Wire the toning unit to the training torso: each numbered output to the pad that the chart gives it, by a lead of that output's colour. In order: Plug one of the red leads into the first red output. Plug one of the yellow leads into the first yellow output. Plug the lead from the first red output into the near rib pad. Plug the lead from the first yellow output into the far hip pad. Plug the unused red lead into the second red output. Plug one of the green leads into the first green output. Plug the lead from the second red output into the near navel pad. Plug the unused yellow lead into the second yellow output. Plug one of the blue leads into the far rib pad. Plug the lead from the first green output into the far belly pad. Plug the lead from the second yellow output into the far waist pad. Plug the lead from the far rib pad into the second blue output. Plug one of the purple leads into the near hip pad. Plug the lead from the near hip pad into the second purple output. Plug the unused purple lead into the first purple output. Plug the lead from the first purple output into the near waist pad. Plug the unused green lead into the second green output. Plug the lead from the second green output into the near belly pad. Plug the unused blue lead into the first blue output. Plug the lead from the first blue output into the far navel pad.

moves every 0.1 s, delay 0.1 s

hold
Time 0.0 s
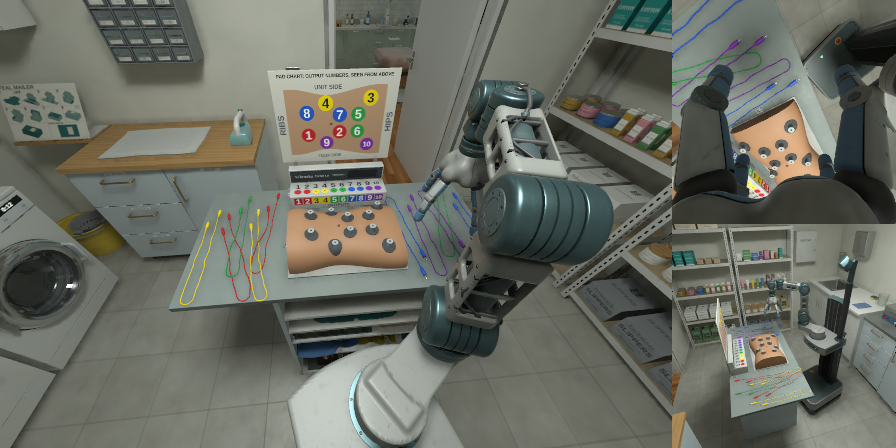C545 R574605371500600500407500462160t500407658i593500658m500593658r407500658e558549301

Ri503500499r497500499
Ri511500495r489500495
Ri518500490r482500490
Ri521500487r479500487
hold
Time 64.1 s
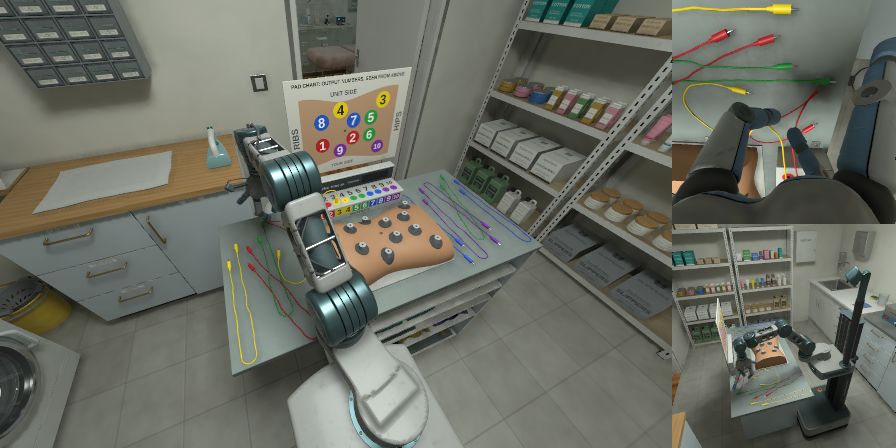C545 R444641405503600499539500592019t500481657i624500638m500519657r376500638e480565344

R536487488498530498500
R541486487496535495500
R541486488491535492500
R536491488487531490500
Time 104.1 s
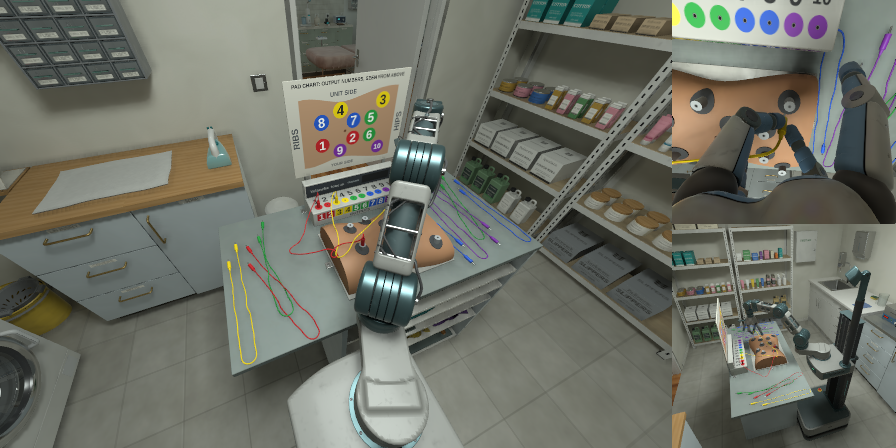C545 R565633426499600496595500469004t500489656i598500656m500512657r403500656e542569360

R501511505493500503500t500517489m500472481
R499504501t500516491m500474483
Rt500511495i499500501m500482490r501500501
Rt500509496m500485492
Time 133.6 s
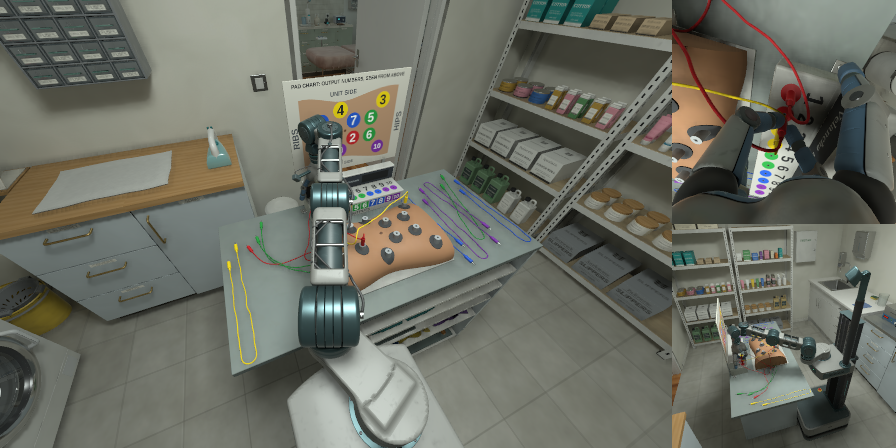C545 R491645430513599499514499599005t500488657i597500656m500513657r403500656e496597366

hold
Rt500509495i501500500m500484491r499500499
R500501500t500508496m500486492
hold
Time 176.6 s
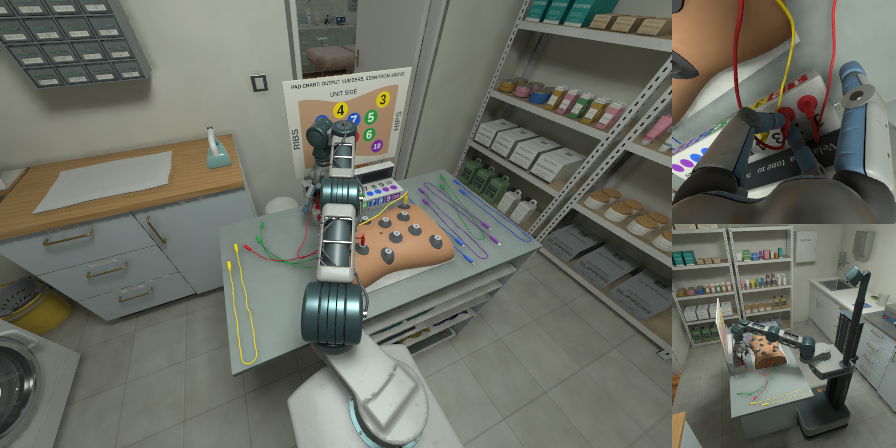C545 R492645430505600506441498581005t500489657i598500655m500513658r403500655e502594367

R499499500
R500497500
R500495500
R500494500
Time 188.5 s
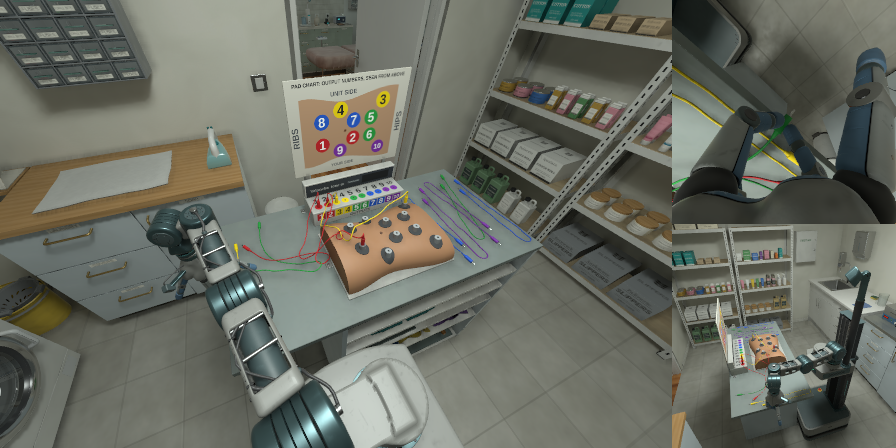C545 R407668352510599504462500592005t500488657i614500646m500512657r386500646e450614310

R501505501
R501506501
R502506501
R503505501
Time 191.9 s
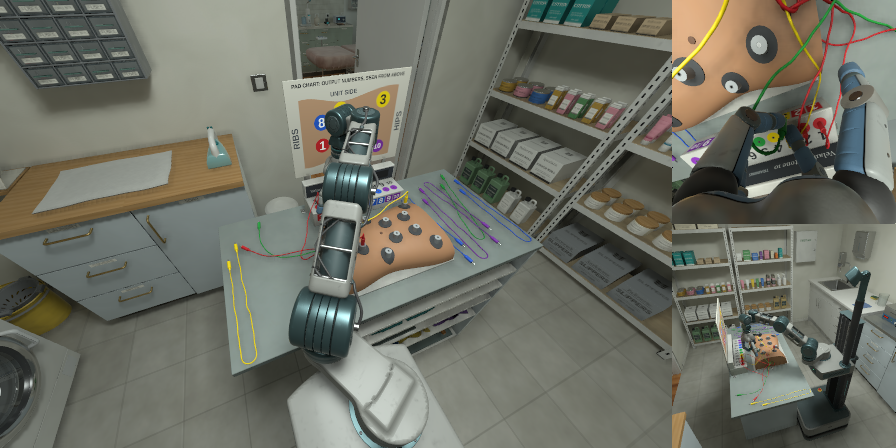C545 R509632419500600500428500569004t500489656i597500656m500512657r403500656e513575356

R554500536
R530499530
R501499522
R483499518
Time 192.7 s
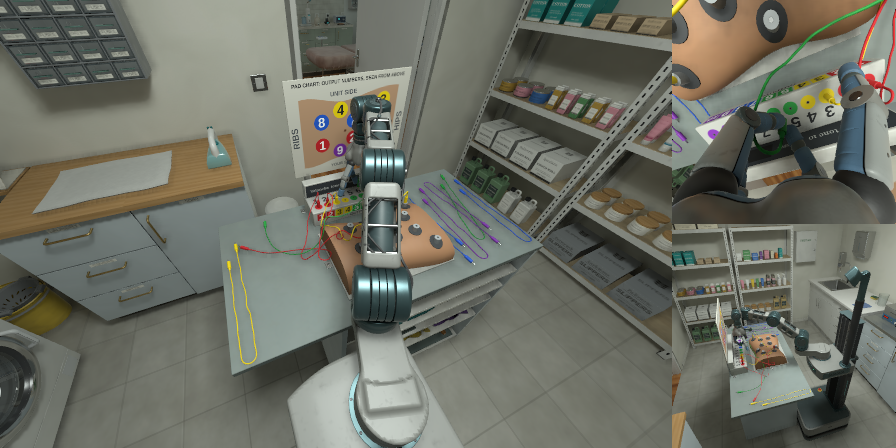C545 R519634439499600500428500569005t500489656i596500656m500513658r404500656e523575367

R491522504507500496500t500513493m500479487e487486488
R497518498510500494500t500512494i501500499m500481489r499500500e488475479
R500508495t500514492m500478486e493483484
Rt500516491m500475484r499500500
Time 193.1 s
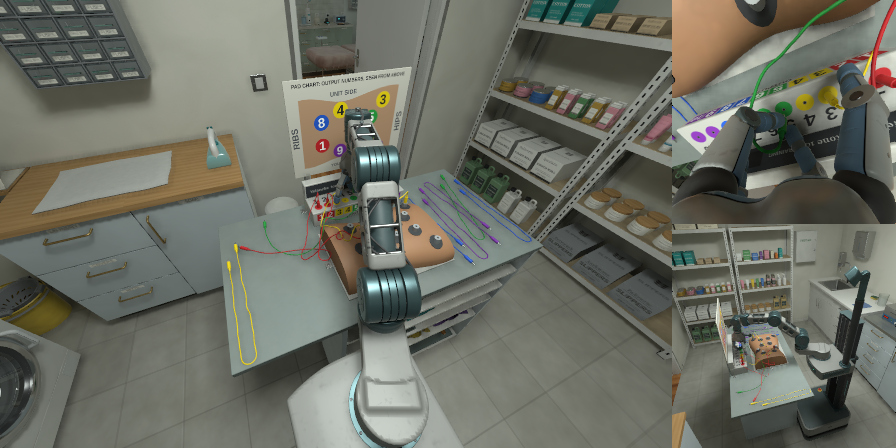C545 R517642440504600509428497569005t500488657i596500656m500512658r404500656e520570363

R500501500t500513493m500479488
Rt500508496m500486492
hold
hold
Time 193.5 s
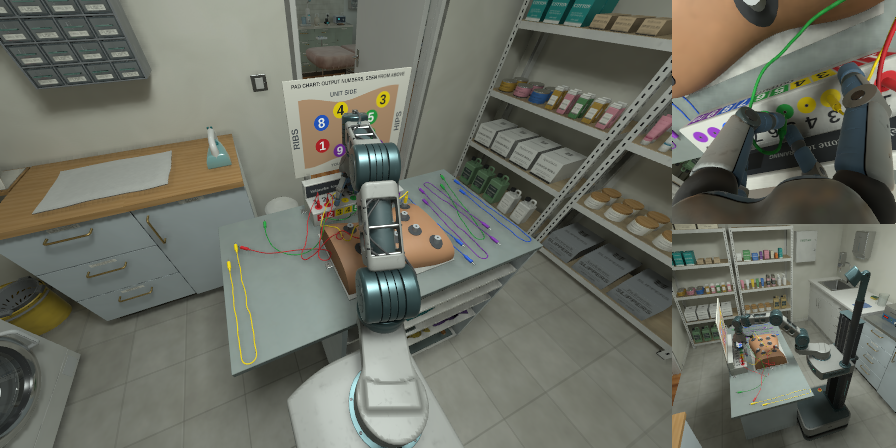C545 R517642440505599509428497569005t500488657i596500656m500513658r403500656e520569362

Rm500485492
R499500500
hold
hold
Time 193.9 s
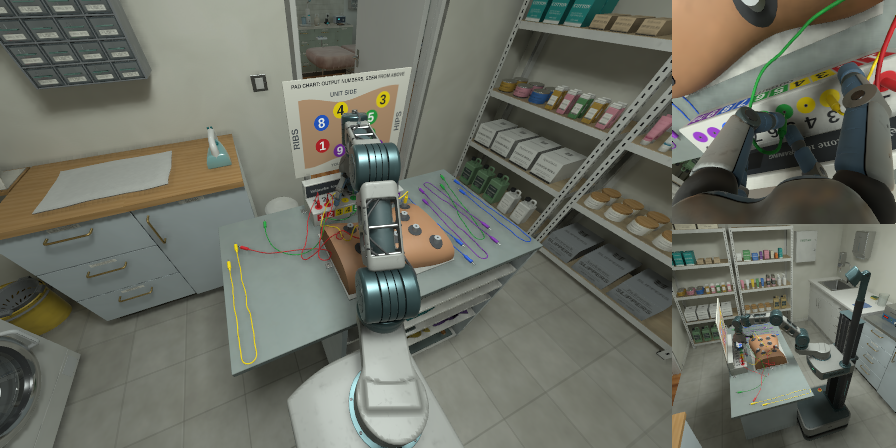C545 R517642440505599509428497569005t500488657i596500656m500513658r403500656e519570362

hold
R501503501495500500500
R501505502490500500500
R500507502492500500500t500510495i501500500m500484491
R499505500t500512494m500481489
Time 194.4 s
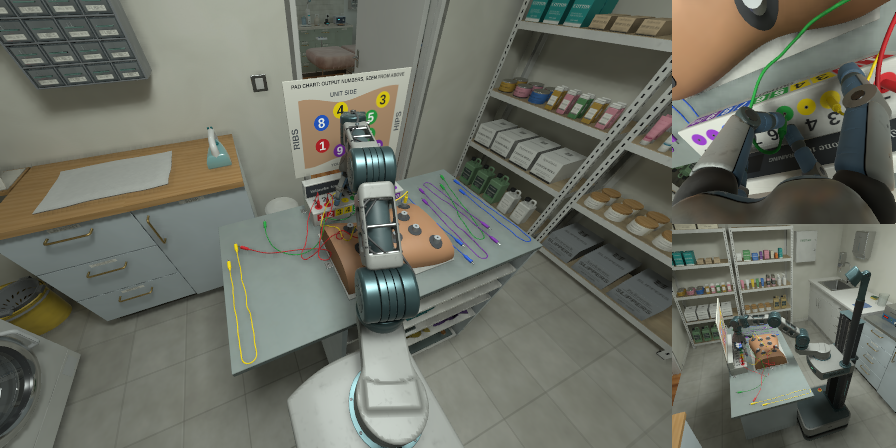C545 R517644440505600501428503569005t500488657i596500656m500513658r403500656e517577368

R500503498t500510494m500483490
Rt500508495m500485492
R500502500
Rt500510494m500483490
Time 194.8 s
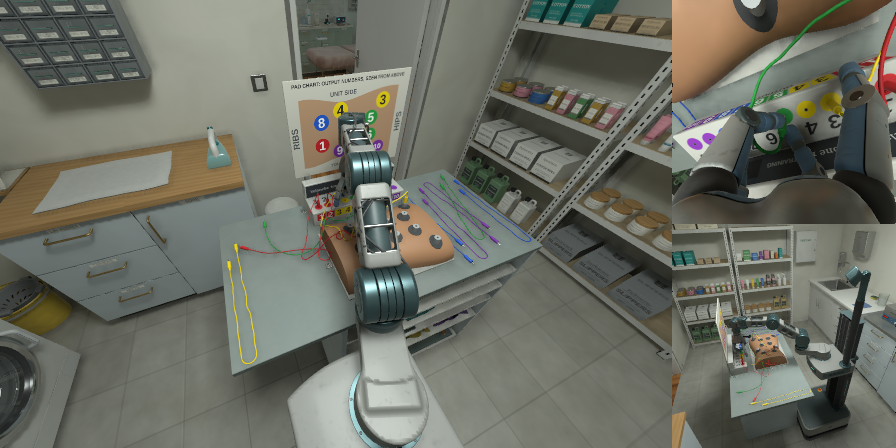C545 R517645440505600500428504569005t500488657i598500656m500513658r403500656e517577369

Rt500509496m500486492
hold
R500501500t500510495m500484491
R500503500499501500500t500511494m500483490
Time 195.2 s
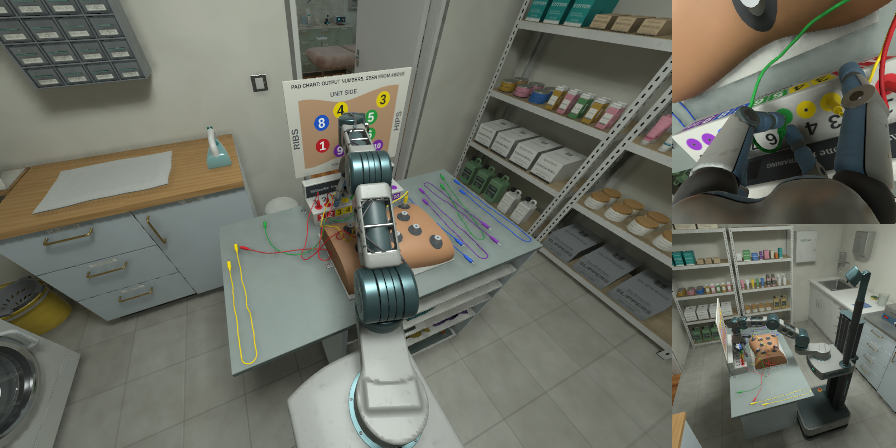C545 R517645440505600500428504569005t500488657i598500656m500513657r403500656e517577369

R501506500
R501507500t500513493m500479488
R501507500t500516491m500476485
R501507501t500518489m500473482
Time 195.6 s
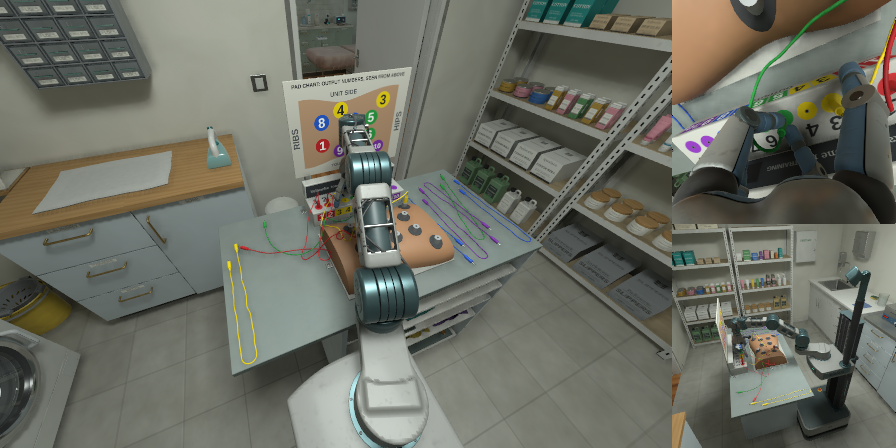C545 R517647440505600499428504570004t500489657i598500656m500512657r403500656e518578369

R501509500t500520487m500470479
R501510500t500522486m500467476
R501511500t500522486m500466475
R501513501
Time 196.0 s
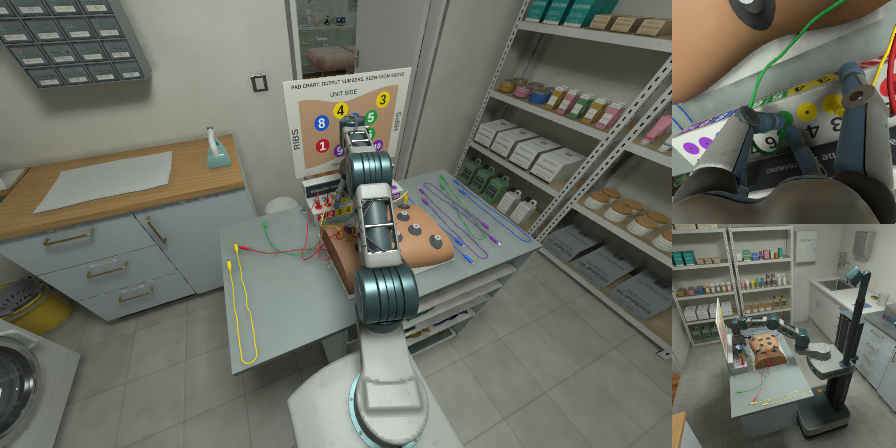C545 R517647440505600500428504570003t500489656i597500656m500512657r403500656e518578369

R502514501m500465475
R502511501
R502510501
R502507501
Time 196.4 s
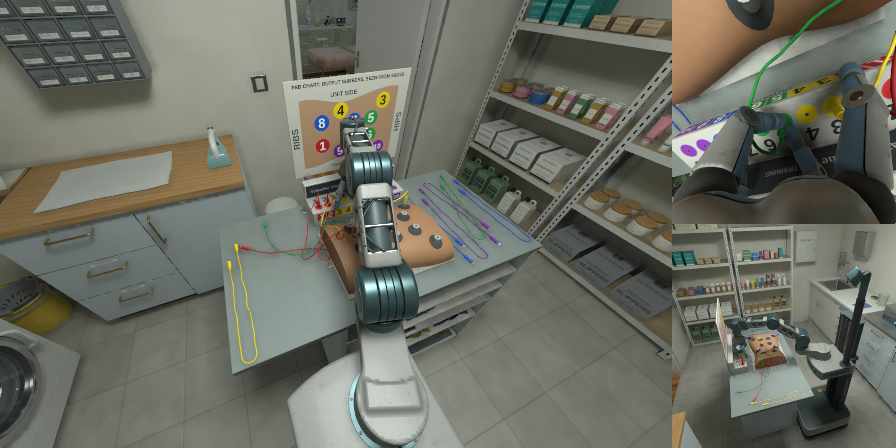C545 R517649440505600500428503570003t500489656i597500656m500512657r403500656e518578370

R502503501
R502501501
R502499501
hold
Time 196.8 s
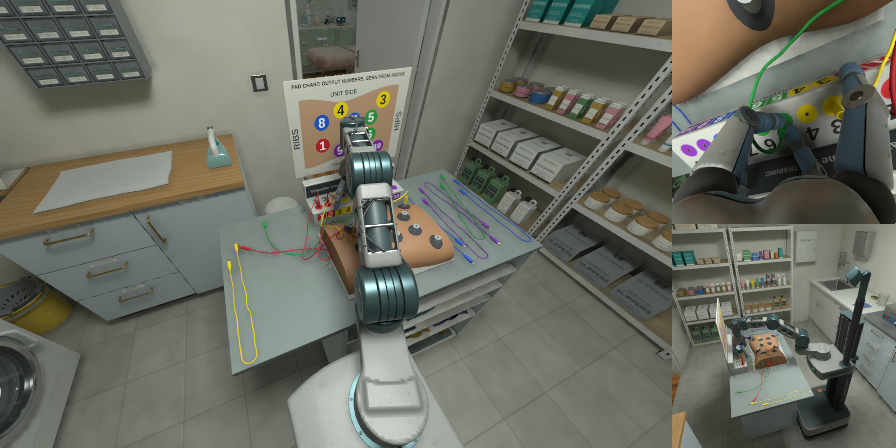C545 R517648440505600499428504569003t500489656i597500656m500512657r403500656e518578369

hold
R502499501
R502498501
hold
hold
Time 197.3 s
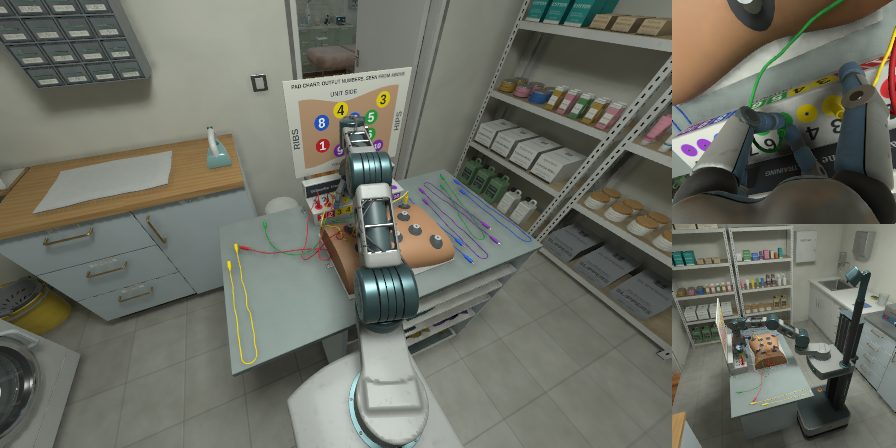C545 R517648440505600499428504570003t500489656i597500656m500512657r403500656e518578369

R500500500500500500500
hold
hold
hold
R500500500
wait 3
Rt500516490m500474483
Rt500505498m500492496
Rt500499500m500501500
Rt500497500m500503500
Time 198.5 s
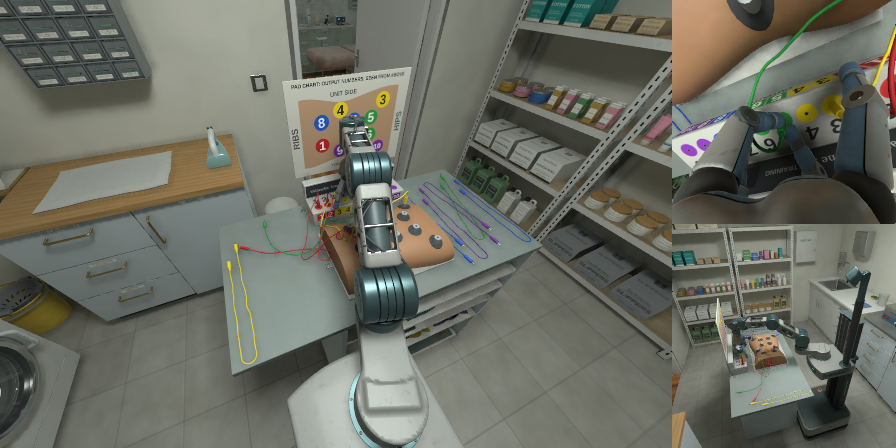C545 R517648440505600499428504570006t500487657i597500656m500513658r403500656e518578369

Rt500495499i502500499m500506499r498500499
Rt500494500i513500493m500506500r486500492
Ri518500490r485500492
Rt500498501i517500489m500502500r485500491
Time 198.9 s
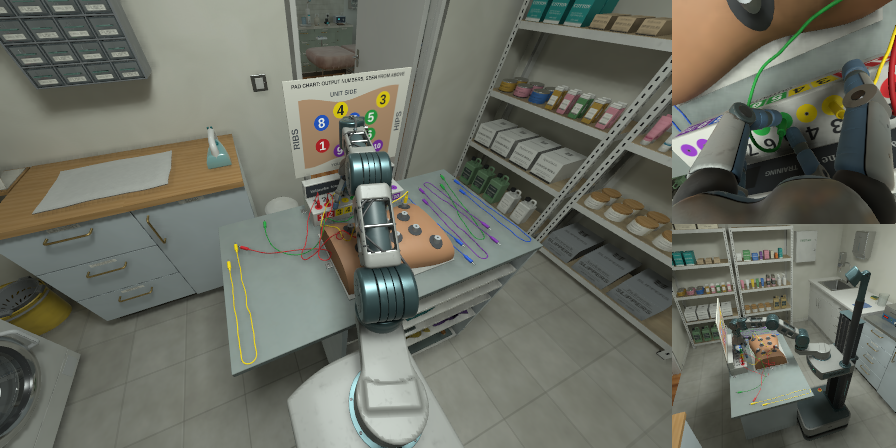C545 R517648440505600499428504570018t500481657i608500651m500519657r393500651e518578369

R500496500i513500490r486500490
R501480500500500501500r489500491
R499466499501501503500i506500495r491500493
R491461494501505504500i504500496
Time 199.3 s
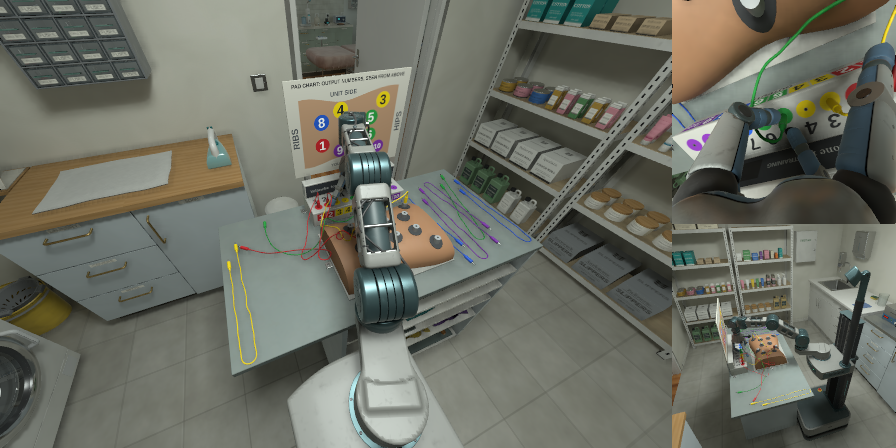C545 R516640440503600499429502570019t500481657i621500641m500519657r379500641e518578369

R482465489501509503500
R470480484500513501500r499500499e489478482
R462496479500516500500i502500498e486474477
R458502475500518501500i501500499e481479477
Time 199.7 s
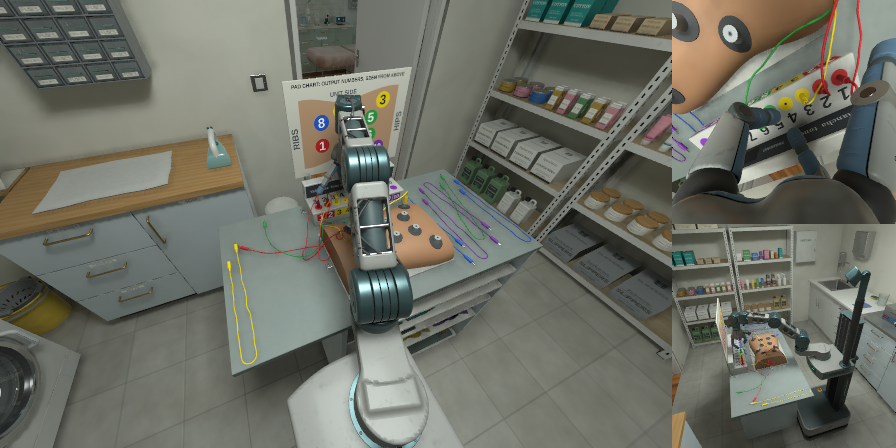C545 R505631433501600500442500582019t500481657i623500639m500519657r376500638e513570362

R451503473500521501500e475483477
R445504470499524500500e472484476
R442504467499525500500e471487477
R443505468500526500500
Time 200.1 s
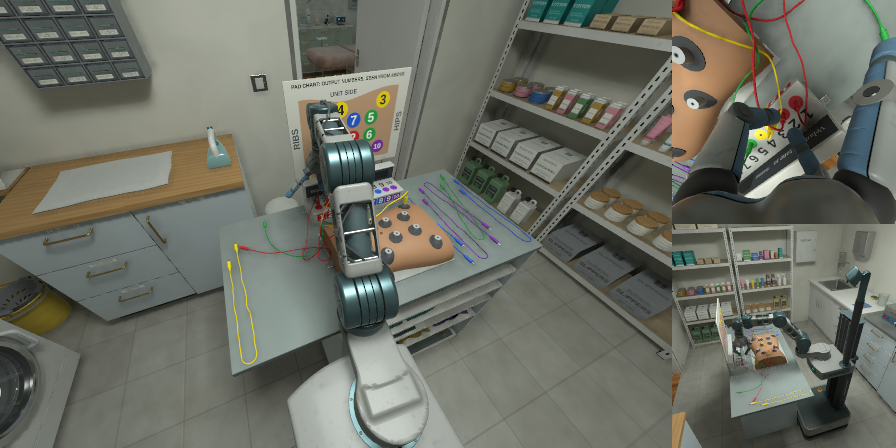C545 R482633421500600500473500596019t500481657i624500638m500519657r376500638e501563352

R444508469500526500500
R444510469500525501500
R444513469500524501500
R445515469500522500500
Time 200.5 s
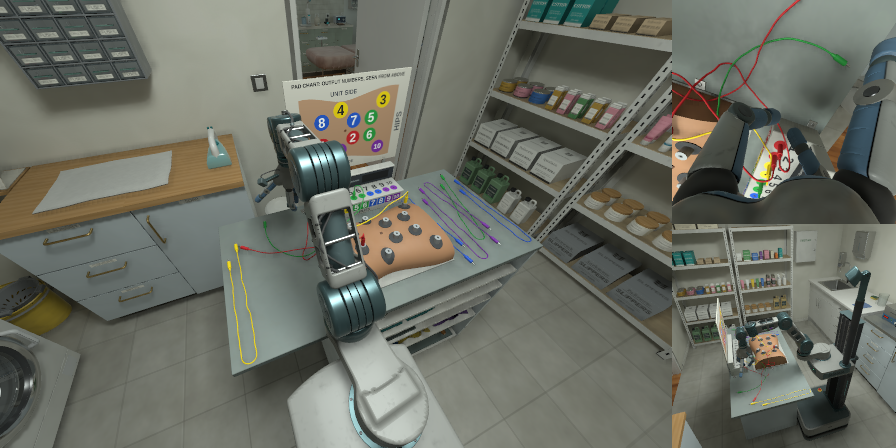C545 R458637407500600500510500599019t500481657i624500638m500519657r376500638e489561343

R445517469500518500500
R445518469500512501500
R447518470500506501500
R450517473
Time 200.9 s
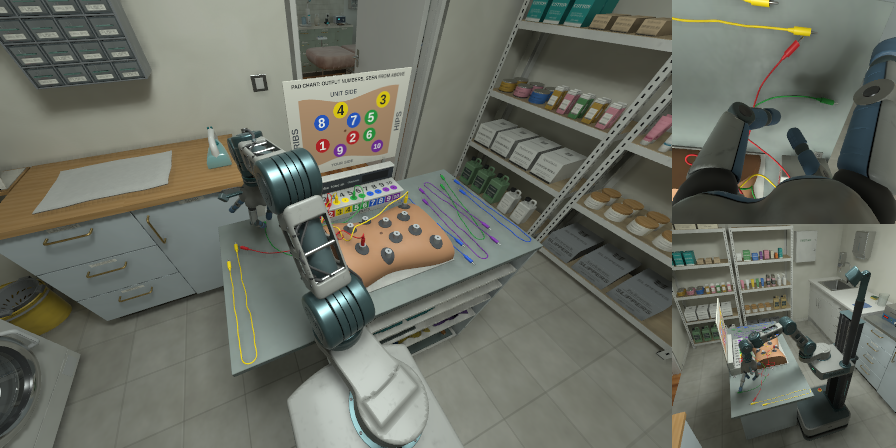C545 R435645394500600500529500596019t500481657i624500638m500519657r376500638e476562337

R460513478
R472509485
R487504493
hold
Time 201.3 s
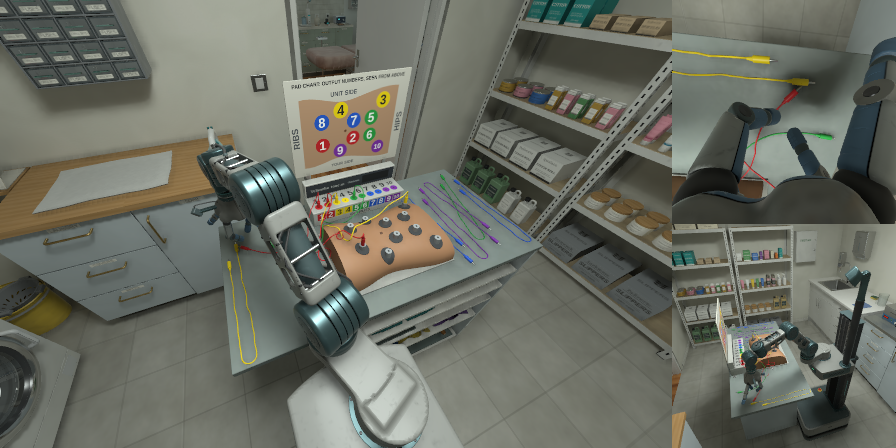C545 R422649387500600500529500596019t500481657i624500638m500519657r376500638e468565335

hold
hold
R501500500
R499504501
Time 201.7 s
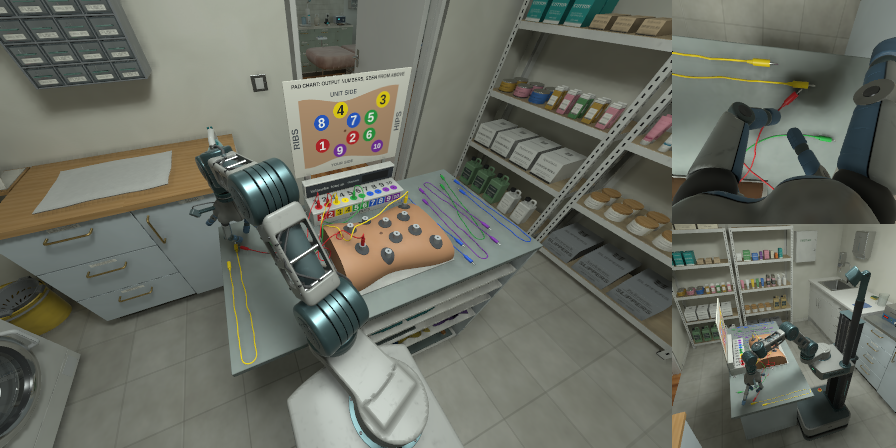C545 R422649387500600500529500596019t500481657i624500638m500519657r376500638e468565335

R494518502500501500500
R490531504
R490533504500501500500
R493529503500501500500
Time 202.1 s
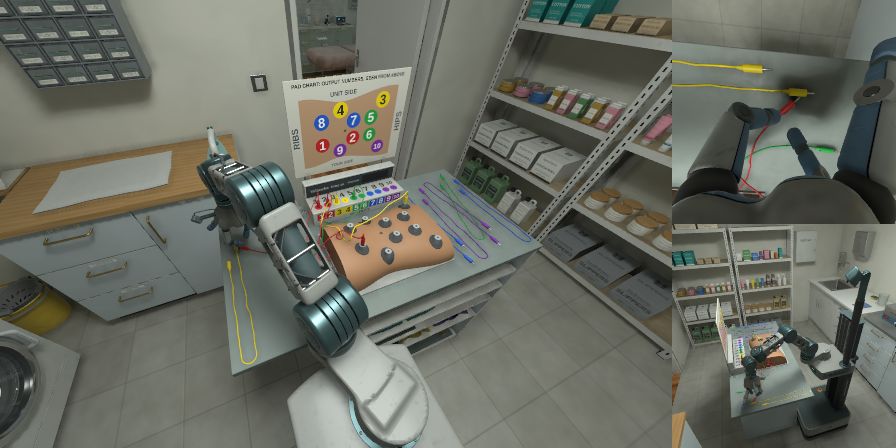C545 R419660388500600500531500595019t500481657i624500638m500519657r376500638e465570338

R496524501
R498519501
R500510500
hold
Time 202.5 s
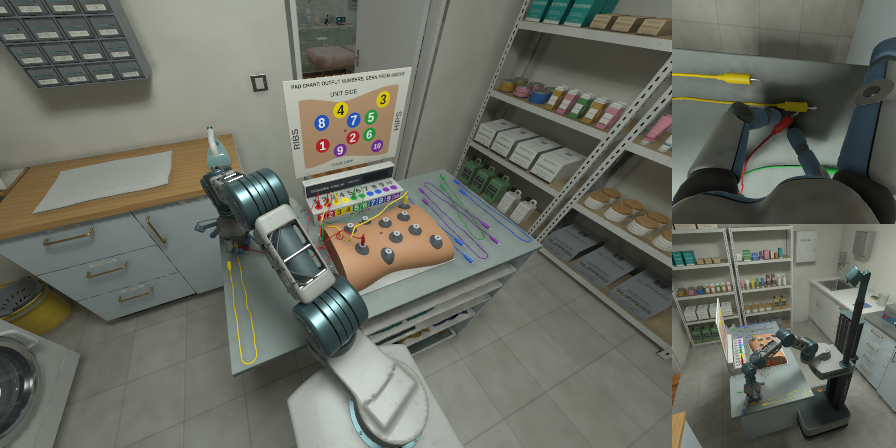C545 R417667389500600500531500595019t500481657i624500638m500519657r376500638e462573340

hold
Rt500504500m500496500
R501502500
Rt500504500
Rt500504500m500496500
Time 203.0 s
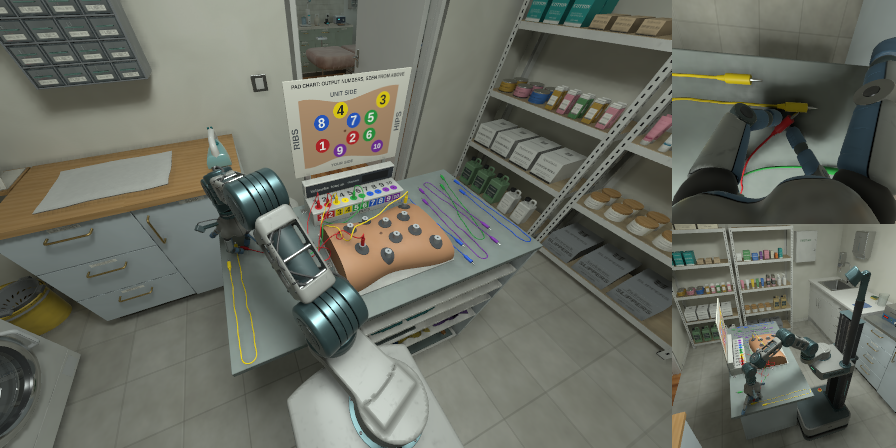C545 R417667389500600500531500595012t500485657i624500638m500516657r376500638e462573340

Rt500504500m500496500
Rt500504500m500496500
Rt500500499m500499500
Rt500502499i497500503m500496498r502500502
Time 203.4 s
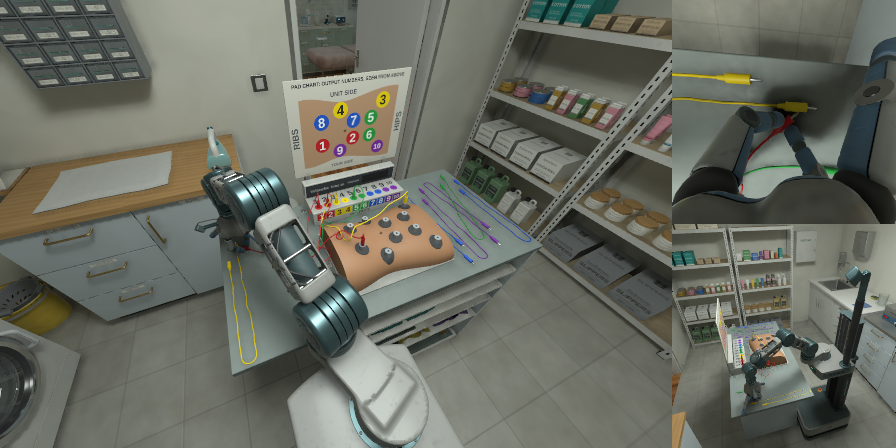C545 R417667389500600500531500595007t500487657i624500638m500514658r376500638e462573340

Ri495500504r504500503
Rt500503499i495500505r505500504
Ri495500504r505500504
Ri495500504m500496498r507500505
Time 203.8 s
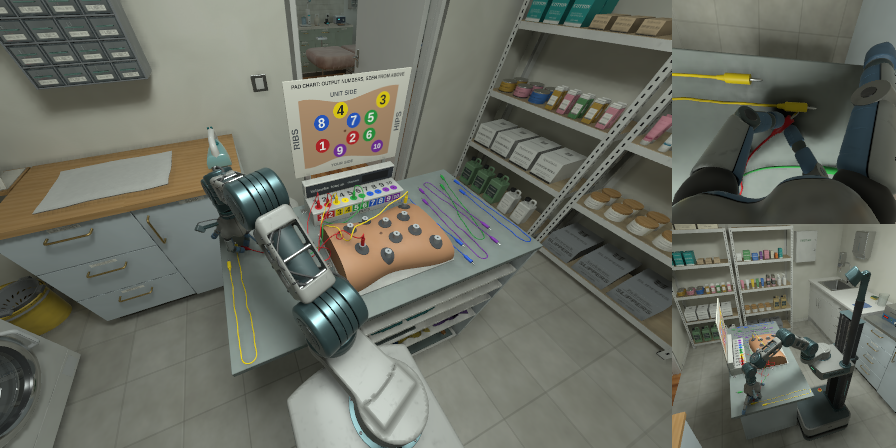C545 R417667389500600500531500595006t500487657i619500643m500513657r381500642e462573340

hold
Ri496500503r505500504
hold
R501501500
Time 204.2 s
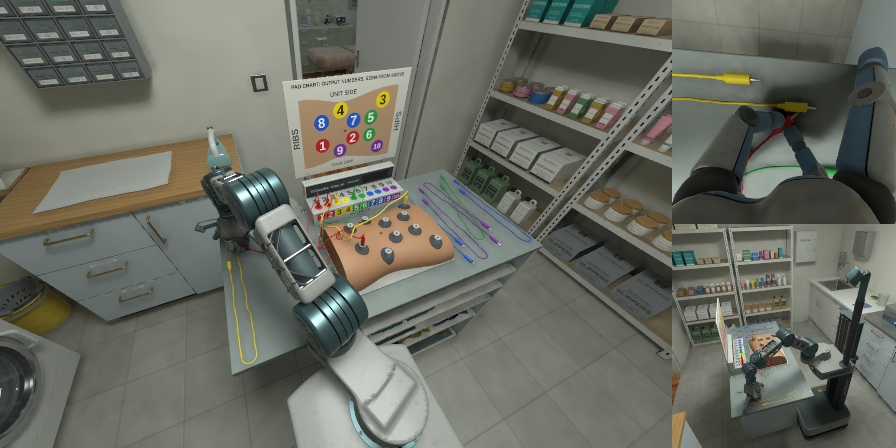C545 R417667389500600500531500595006t500488657i614500647m500513657r387500647e462573340

R501498500
R500493499
R499486494500497500500
R498484485500491500500
R495490467500481500500t500503499i498500501r501500500
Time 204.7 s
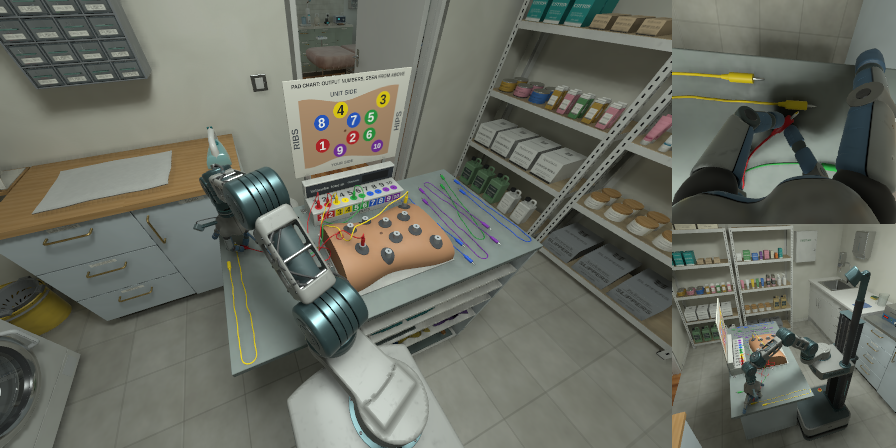C545 R417663387500600500528500596006t500487657i613500647m500513657r388500648e463570338

R492496452500472499500
R490499446500469496500
R491501447500470494500
R492504452501473493500
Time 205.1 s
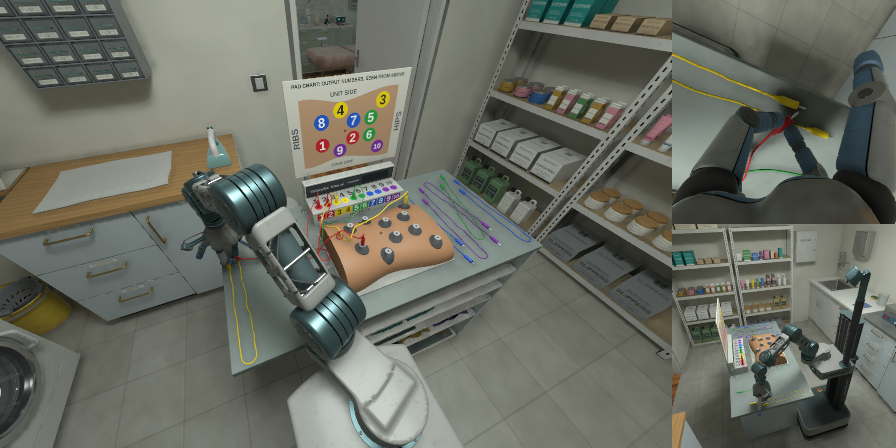C545 R414662367503600501488500599006t500488657i611500648m500513657r389500648e462563325

R492507461501478493500
R490512477501488496500
R489514491
R491509497
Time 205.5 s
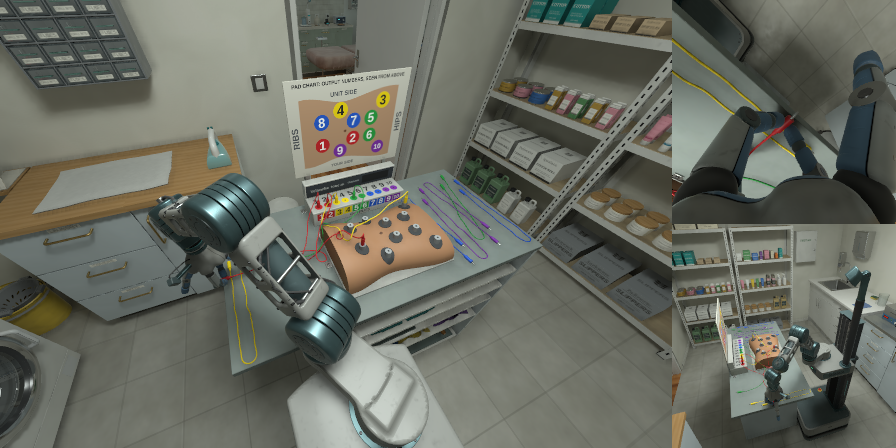C545 R410666354510599504463500593006t500488657i611500648m500513657r389500648e456564319

R493504497
R495502498
R496502499
R498503500
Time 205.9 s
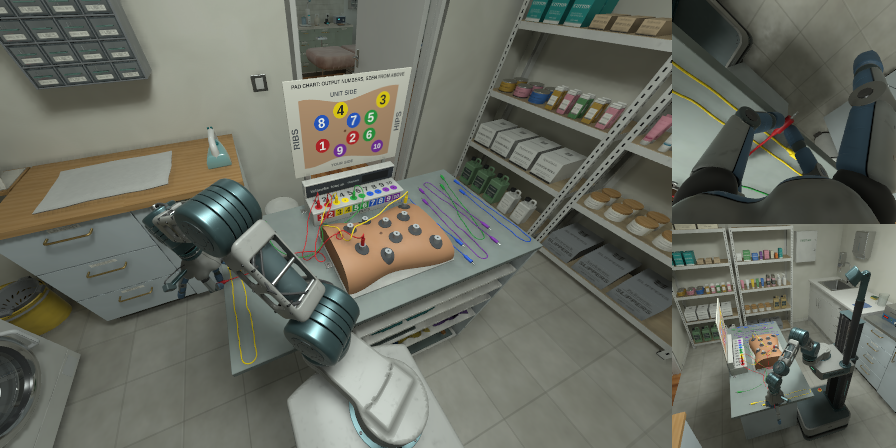C545 R407668353510599504463500593006t500488657i611500648m500513657r389500648e454566319

R500503500
R501504500
R501505500
R501505500
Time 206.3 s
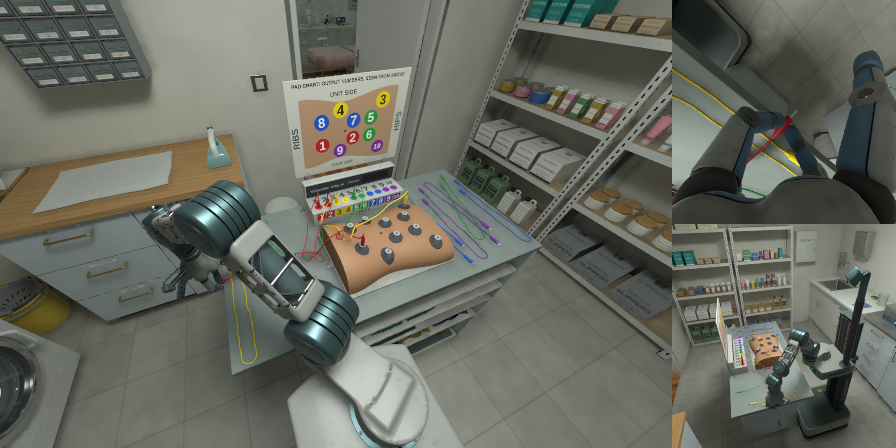C545 R407669352510599504463500593006t500488657i611500648m500513657r389500648e454566319

R501505500
R501505500
R503505501
R506503503
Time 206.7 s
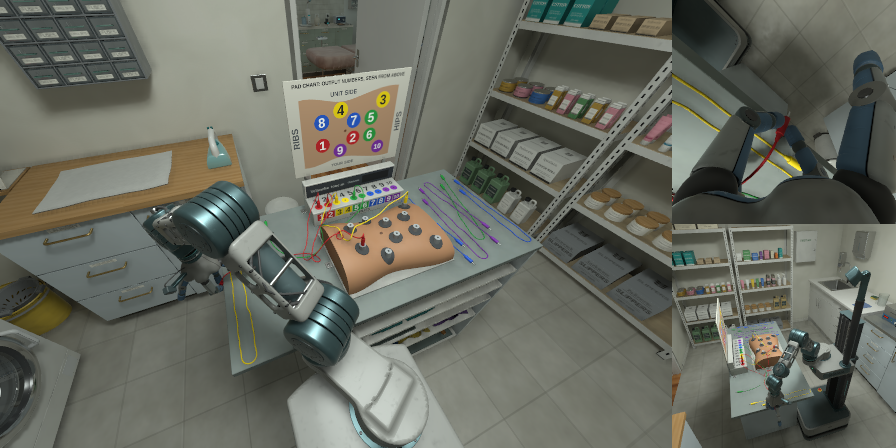C545 R407671352510599504463500593006t500488657i611500648m500514657r389500648e453567320

R508500504
hold
R506500503
R506499503
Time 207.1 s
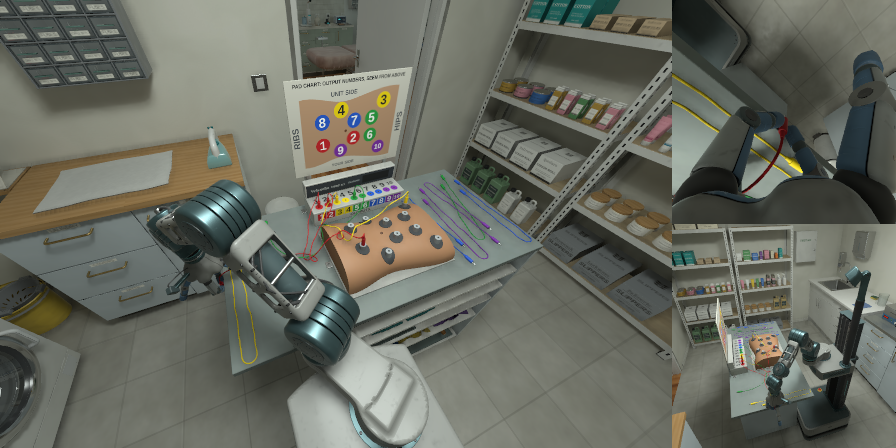C545 R408671353509600504462500593007t500487657i611500648m500514657r389500648e454566320

hold
Rt500506497i501500499m500491496r499500500
Rt500512494i499500501m500482490r501500501
R504498503t500518489i496500503m500472482r504500503
R498494500t500519488i493500504m500471481r507500505
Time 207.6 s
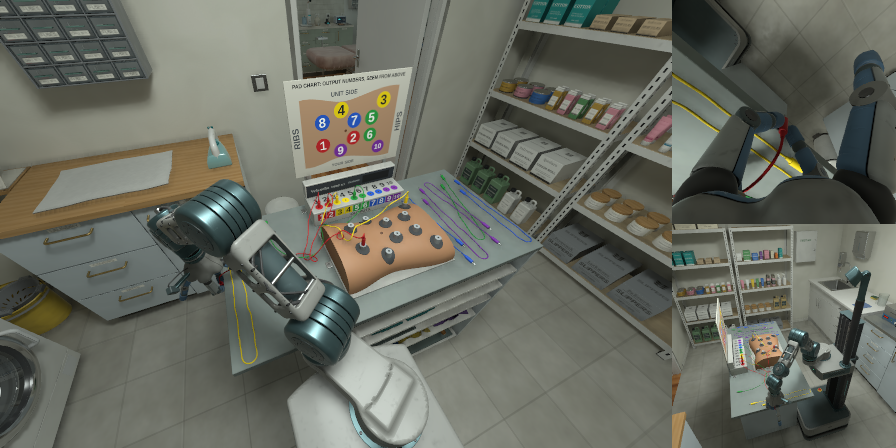C545 R408671353509600504462500593006t500488657i611500648m500514657r389500648e454566320

R493485498499501501500i493500504r507500504
R494471498497501506500i493500504r506500503
R505461500497505508500t500512493i493500504m500480488r505500502
R530462507498516506500t500511494i493500503m500481489r506500503
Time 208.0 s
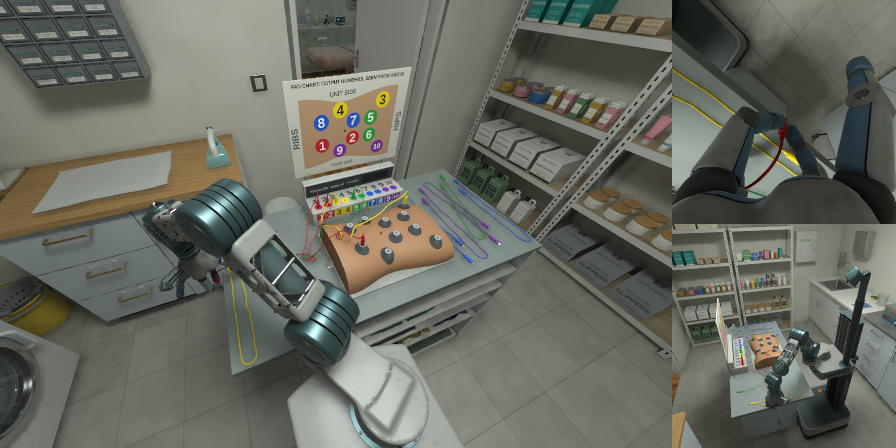C545 R406662352504600501464500593005t500489656i603500653m500513657r397500653e460561319

R549468511499527503500t500513493m500478487
R559473514499533501500t500515491m500476485r504500502
R563475514499535500500t500517489m500473482
R564477515499535499500t500518489m500471481
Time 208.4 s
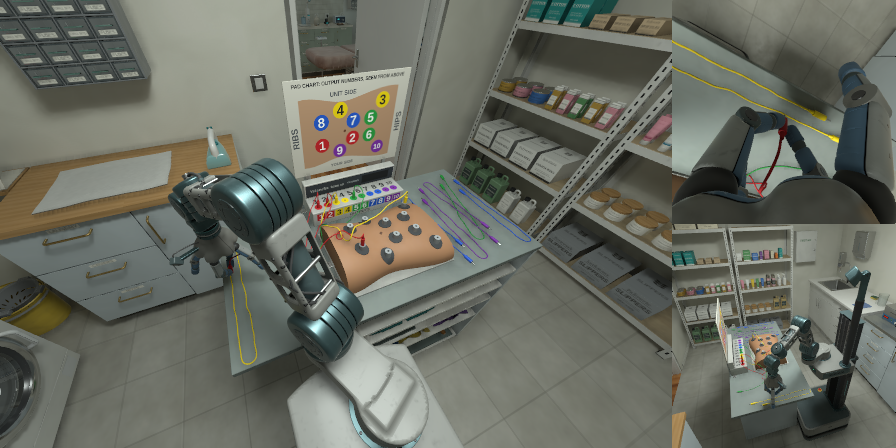C545 R426649356499600500503500600005t500489656i597500656m500513657r402500656e480552315

R564478515500535499500
R563477515500535499500
R563476515499535499500
R563476515499535499500
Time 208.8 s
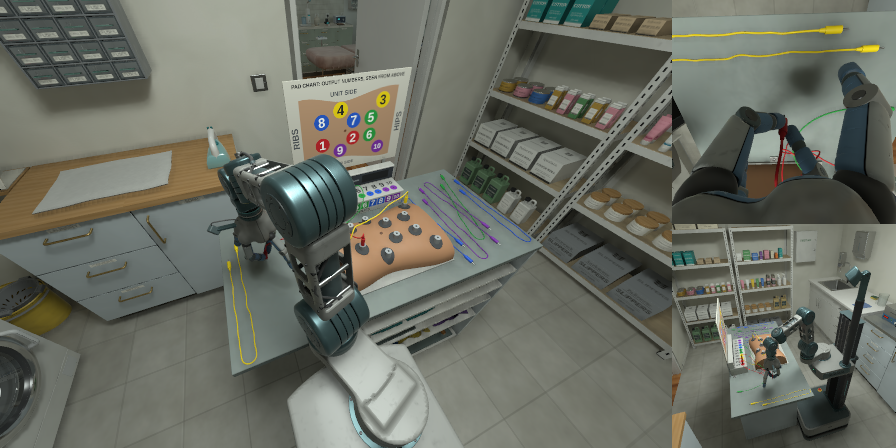C545 R453639363499600500552500585004t500489656i597500656m500513657r403500656e496549308

R563477515499535499500
R564477514500535499500
R564477515500535499500
R563476515499535499500
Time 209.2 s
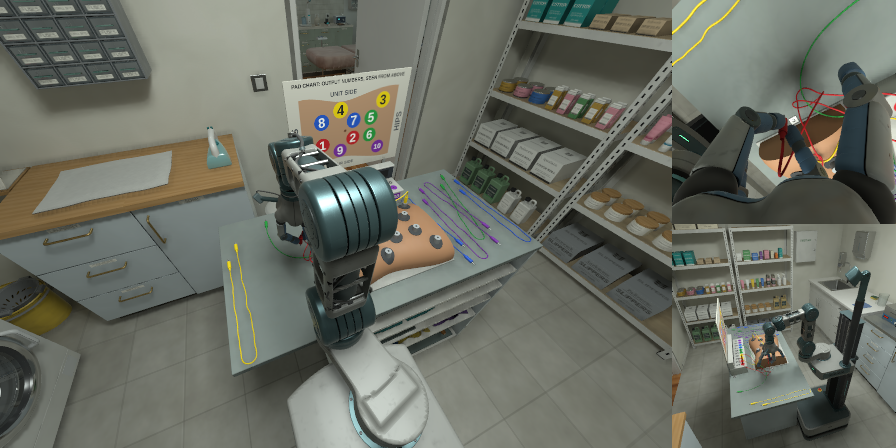C545 R480629369499600500588501548004t500489656i597500656m500513657r403500656e505549302

R563477515499535499500
R564479515500535499500
R564483515500536499500
R565490516500536499500
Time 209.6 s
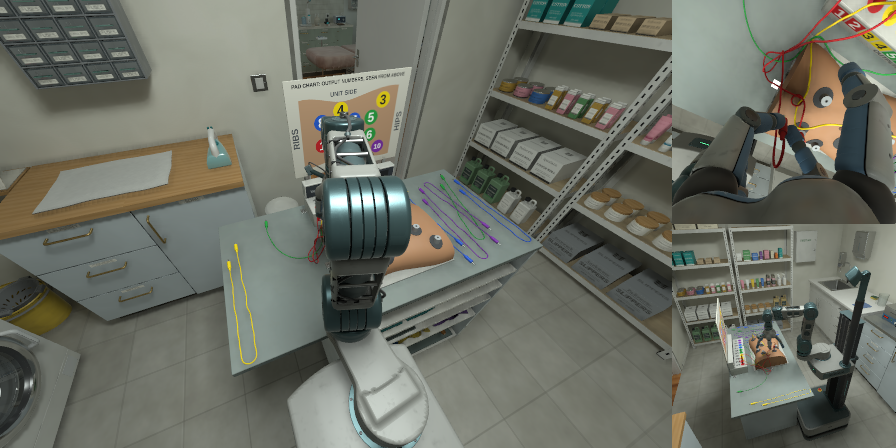C545 R507620375499600500600501498004t500489656i597500656m500513657r403500656e509549304

R566498516499536499500
R566505516500536499500
R563513515499535500500
R554522513497530501500
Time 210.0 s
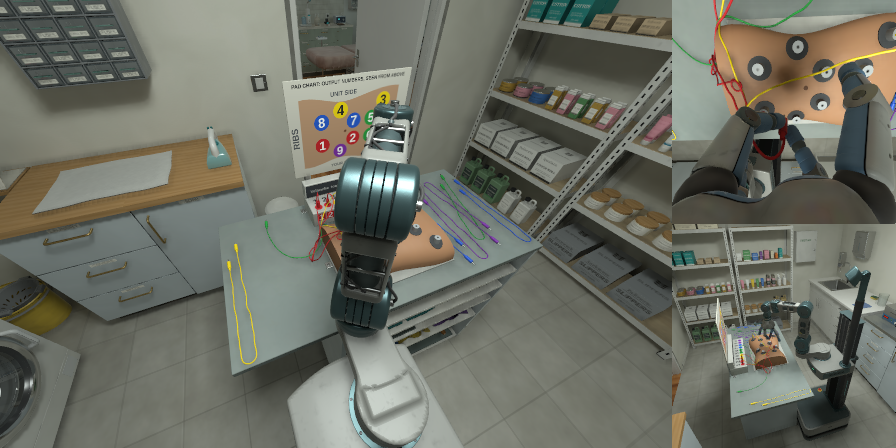C545 R535620382499600500584501446004t500489656i597500656m500513657r403500656e516549315

R542529510495523503500
R522530506495512504500
R506526502496503503500
R499514500
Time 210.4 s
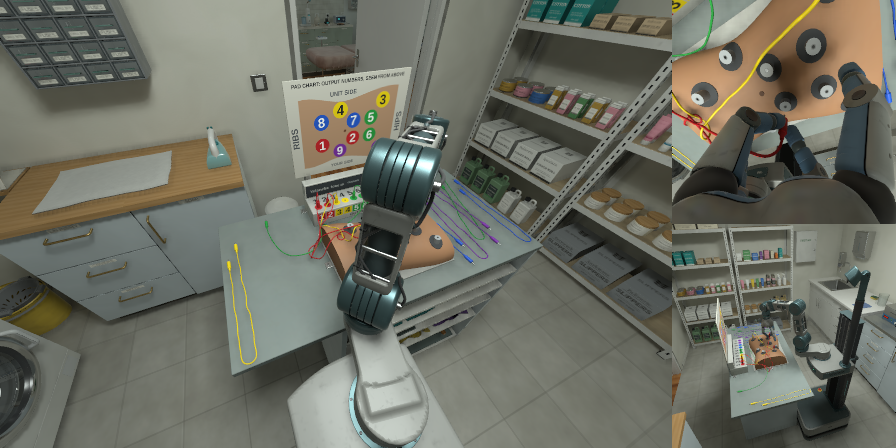C545 R550631385493599493566499425004t500489656i597500656m500513657r403500656e524550327

Rt500517490m500472481
Rt500511494i499500501m500480488r501500501
Rt500507497m500486493
R500501500r501500500
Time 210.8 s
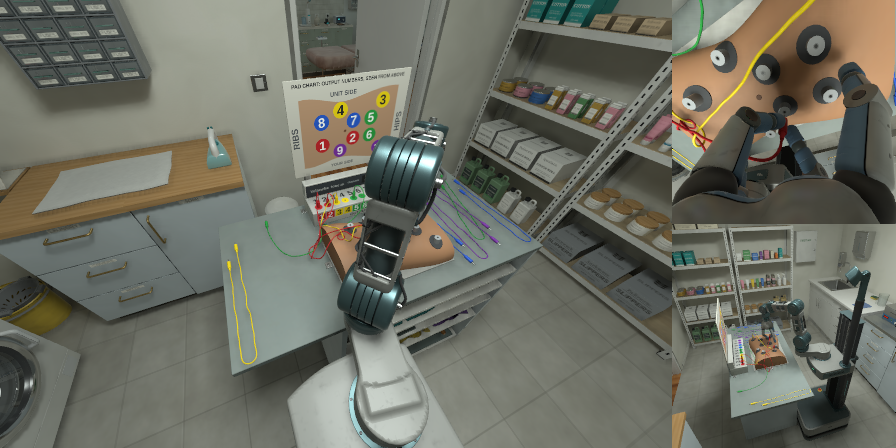C545 R550634385493599492567499425005t500489657i597500656m500513657r403500656e525550327

R500504500499499500500t500508496i501500500
R500505501498499499500r499500499
R500505501
R499504500
